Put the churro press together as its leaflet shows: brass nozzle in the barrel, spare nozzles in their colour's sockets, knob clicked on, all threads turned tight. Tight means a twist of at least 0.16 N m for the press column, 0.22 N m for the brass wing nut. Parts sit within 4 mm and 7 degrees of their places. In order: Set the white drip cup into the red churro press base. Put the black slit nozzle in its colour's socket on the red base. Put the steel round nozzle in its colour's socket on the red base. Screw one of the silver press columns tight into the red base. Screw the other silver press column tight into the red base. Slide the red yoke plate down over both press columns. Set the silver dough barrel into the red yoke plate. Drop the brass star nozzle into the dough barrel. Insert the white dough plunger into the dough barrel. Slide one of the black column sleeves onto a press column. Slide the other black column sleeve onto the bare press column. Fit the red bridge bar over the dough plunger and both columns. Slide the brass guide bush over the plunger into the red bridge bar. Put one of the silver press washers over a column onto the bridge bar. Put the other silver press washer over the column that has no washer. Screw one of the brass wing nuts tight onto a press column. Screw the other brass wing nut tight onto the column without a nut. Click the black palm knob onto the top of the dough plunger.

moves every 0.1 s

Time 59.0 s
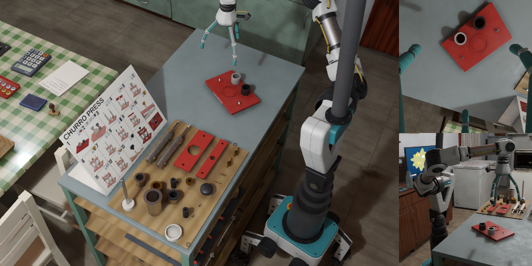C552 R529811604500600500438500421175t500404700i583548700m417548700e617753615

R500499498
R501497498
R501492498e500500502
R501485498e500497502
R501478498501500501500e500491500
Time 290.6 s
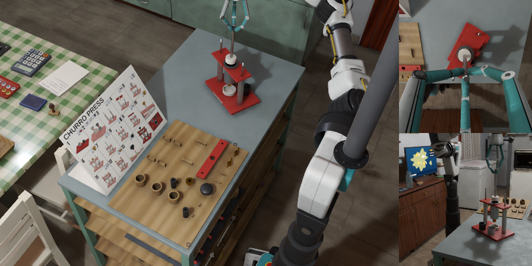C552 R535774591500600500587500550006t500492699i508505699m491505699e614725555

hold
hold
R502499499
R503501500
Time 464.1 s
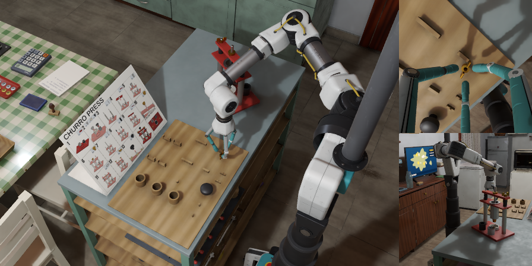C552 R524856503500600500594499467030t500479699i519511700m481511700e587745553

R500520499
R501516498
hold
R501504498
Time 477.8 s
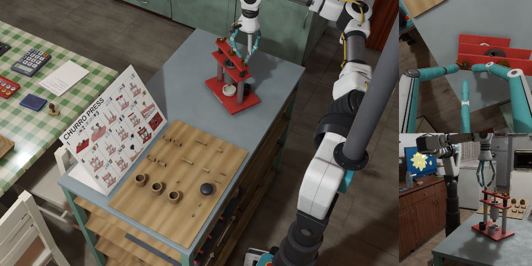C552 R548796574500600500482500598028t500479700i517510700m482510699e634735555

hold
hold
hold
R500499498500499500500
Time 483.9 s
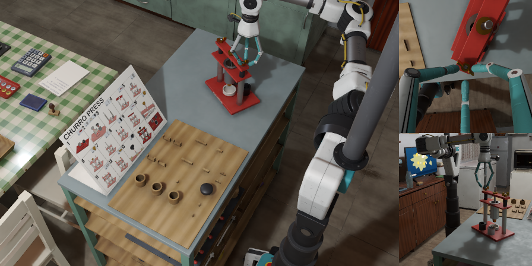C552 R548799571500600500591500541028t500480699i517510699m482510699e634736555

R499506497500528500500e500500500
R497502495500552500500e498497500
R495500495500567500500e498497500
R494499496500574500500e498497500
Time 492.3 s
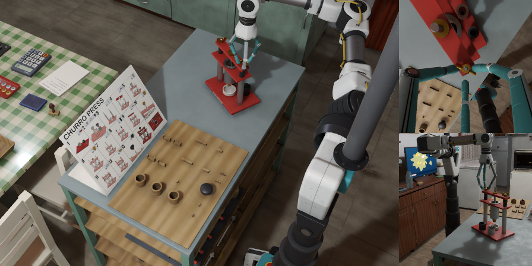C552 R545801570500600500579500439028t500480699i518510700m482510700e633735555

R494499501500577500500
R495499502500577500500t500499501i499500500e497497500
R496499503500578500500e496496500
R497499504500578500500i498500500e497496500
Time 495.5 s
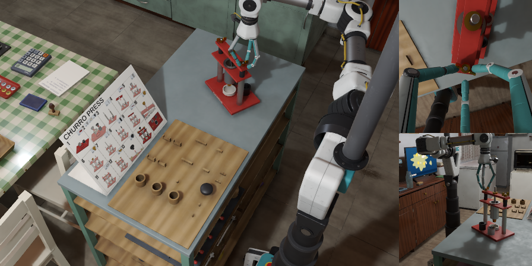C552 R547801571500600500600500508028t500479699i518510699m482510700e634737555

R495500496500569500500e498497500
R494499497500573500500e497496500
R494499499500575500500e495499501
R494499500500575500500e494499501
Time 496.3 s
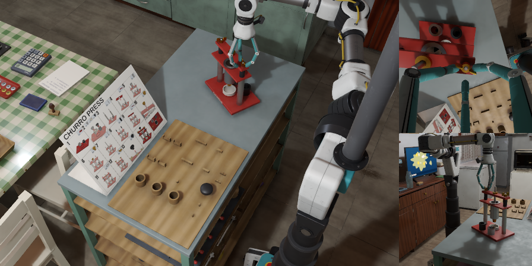C552 R543801571500600500500500400029t500479700i519510700m482510700e631734555

R499499504500575500500i498499499
R500499504500575500500
R501499504500575500500i497499499e499498500
R502499504500575500500t500501499
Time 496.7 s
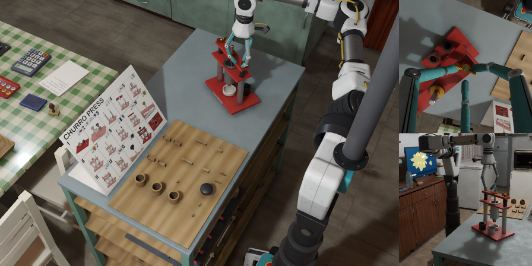C552 R543801574500600500426500433028t500479700i518510700m482510700e630734555

R504498504500575500500
R504498503500567500500
R502494500500528500500
R499491497500482500500e498498500
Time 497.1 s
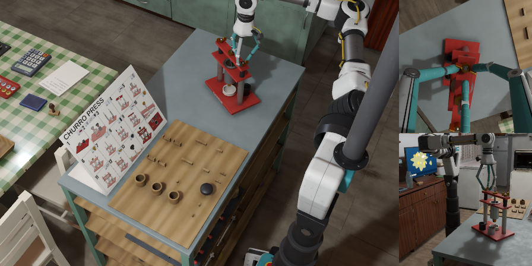C552 R544801575500600500401500486028t500480699i518510700m482510700e631734555

R497488494500445500500i497500499e497497500
R497488493501429500500e497497500
R498489492501424500500i501501500e498498500
R500491491500423500500e500500500
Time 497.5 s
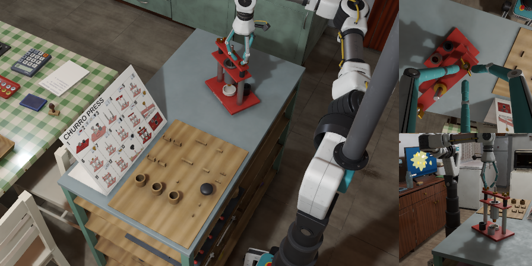C552 R543797573500600500438500422027t500480699i516510699m482510700e630733555

R501494491500422500500e501501500
R503497492500422500500e503503500
R504499493500422500500e505505500
R505499494500422500500e506506500
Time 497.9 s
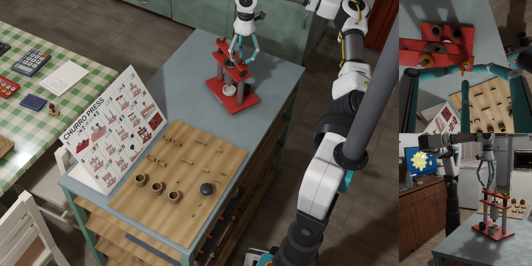C552 R544797571500600500520500402027t500480699i517511699m482510700e631733555

R506498494500422500500e506506500
R506498495500422500500e508503499
R507498497500422500500
R507499498500422500500
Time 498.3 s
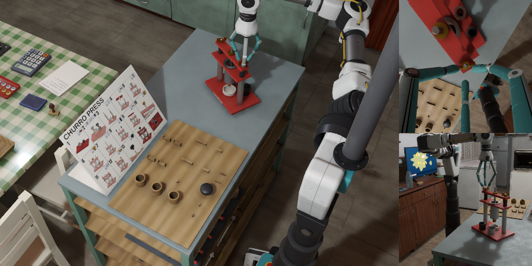C552 R546797570500600500588500452027t500480699i517511699m482510700e632734555

R507499500500422500500
R506499501500426500500
R504498501500446500500
R502498500500469500500
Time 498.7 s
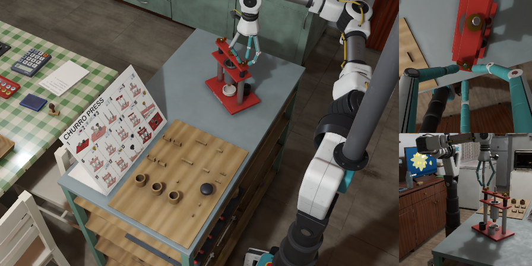C552 R547797571500600500597500525027t500480699i517511699m482510700e634736555

hold
hold
R501499498
hold
R501503498500495501500
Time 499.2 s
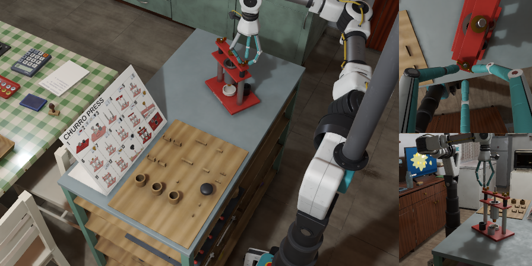C552 R548797571500600500595500531027t500480699i517511699m482510700e634736555

R501509499500485501500
R501513499500487500500
R500511498500503500500e501501500
R499507497500528500500e500499500
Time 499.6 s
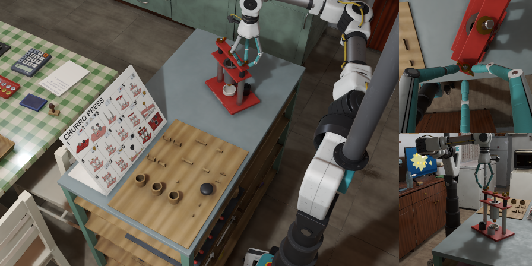C552 R548800571500600500592500540027t500480699i517511699m482510700e635737555

R496502495500551500500e499497500
R496500495500567500500e498498500
R495499496500574500500
R494499498500577500500t500499500
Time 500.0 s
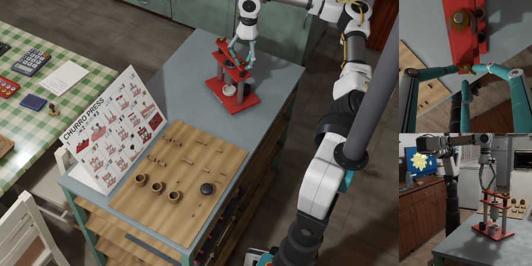C552 R546801570500600500597500478028t500480699i518511699m482510700e634736555

R494499499500577500500
R494499500500577500500e493498501
R495499501500577500500t500499501i499499500e496495500
R495499503500577500500e496495500
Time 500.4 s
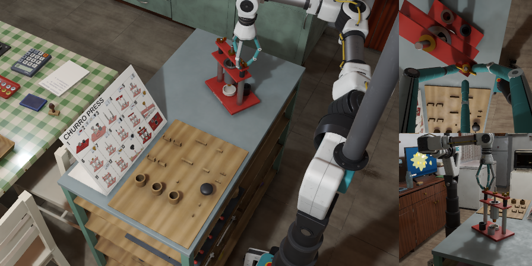C552 R544801571500600500547500412028t500480699i518510699m482510700e632735555

R497499504500578500500
R498499504500578499500
R499499504500578500500
R500499504500577500500i498500500
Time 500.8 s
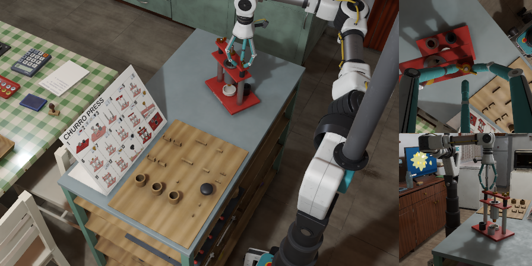C552 R543801573500600500463500407029t500479700i519510700m482510700e630734555

R502499504500577500500i497500500e500499500
R503498504500577500500e503497499
R504498504500577500500
R503496501500552500500t500501499
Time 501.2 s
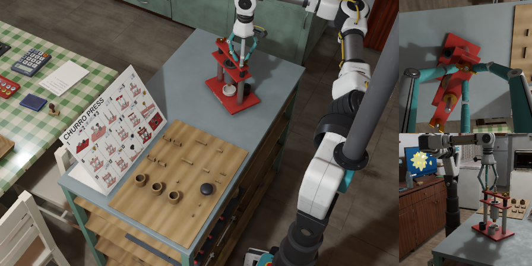C552 R544801574500600500405500468029t500478700i519510700m482510700e631733555

R500493498500506500500i496500499
R498489495500462500500t500501499
R496487493500435500500i494500499
R498488492500426500500i496500499
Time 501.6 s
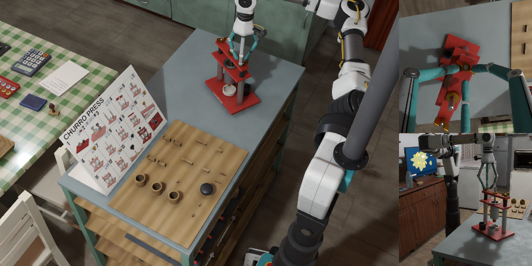C552 R544799574500600500411500454027t500480699i516510699m482510700e630733555

R499491492500423500500i501500500e500499500
R501494492500422500500e501500500
R502495492500422500500t500500501e505499499
R503497492500422500500i502500500
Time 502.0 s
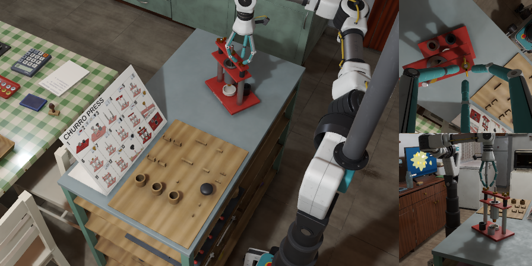C552 R543797572500600500477500403027t500480699i516510699m482510700e630733555

R504498493500422500500i501500500
R505499494500422501500
R506499495500422501500
R507499496500422500500e509504499
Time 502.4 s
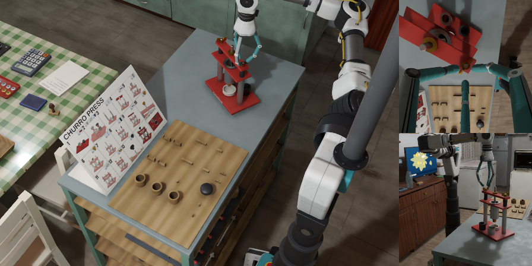C552 R545797570500600500560500420028t500480700i518510699m482510700e632734555

R507498498501422500500e508503499
R507498499501422500500e507502499
R506498500500422500500e508503499
R506503501500432500500
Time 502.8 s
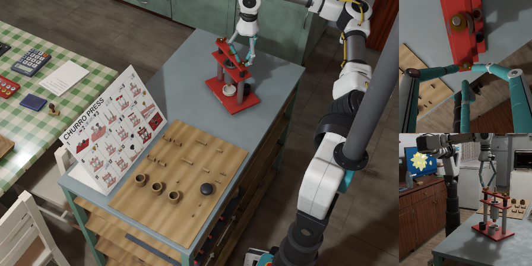C552 R547797570500600500600500494028t500480700i518510699m482510700e634735555

R504510501500451500500
R502513500500478500500
R500512498500505500500
R498506497500527500500
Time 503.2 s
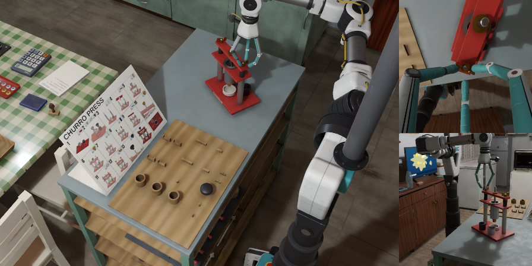C552 R548800571500600500595500531027t500480700i518510699m482510700e635736555

R497502496500542500500
R497500496500541500500t500499500
R498500498500528500500
hold
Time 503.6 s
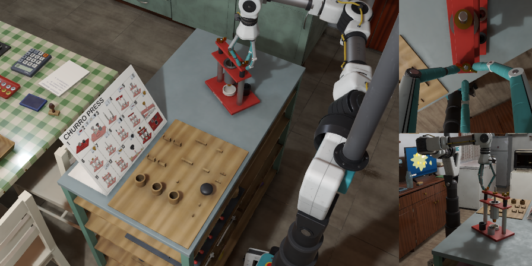C552 R547801570500600500600500492029t500482699i522509700m482510700e634737555

Rt500497500i495501500
Rt500496500i494501499
R500500501500502500500i493501499
Rt500496501i492502499
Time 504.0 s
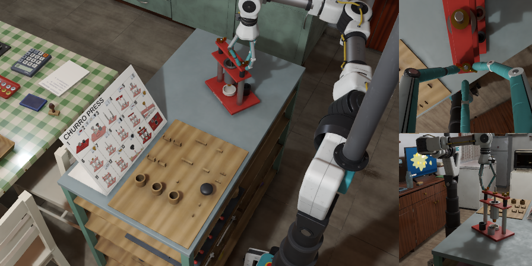C552 R547801570500600500599500488029t500481699i521509700m482510700e634737555

Rt500495501i492502499
Ri491502499
hold
Rt500495502i491502499
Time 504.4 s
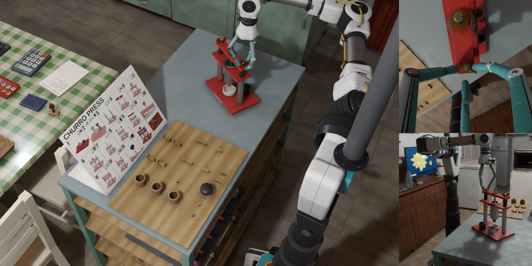C552 R547801570500600500599500488028t500481699i520510700m482510700e634737555

R500499500500503500500t500494502
R499499500500513500500i490502498
R498500499500525500500
R497500499500534500500i490502498e498497500
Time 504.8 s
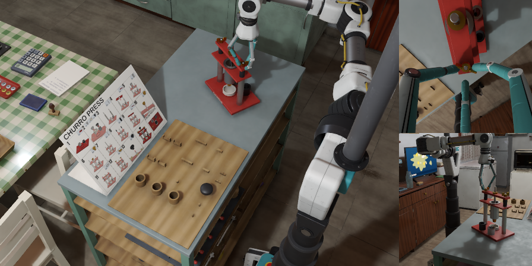C552 R546801570500600500597500478028t500481699i520510700m482510700e634737555

R497500499500536500500t500494501
R498499500500528500500i488502498
hold
Rt500493502i485503497
